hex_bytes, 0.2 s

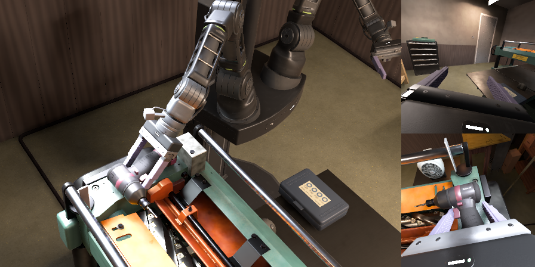R -95 1090 972, -50 78 -38, -63 -3 77, 78. L 801 1142 1567, 17 14 -98, -98 15 -15, 110. Camera 1269, 5 69 72, 100 -7 0

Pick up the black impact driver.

7FA804801800800800A78800800800800800800000
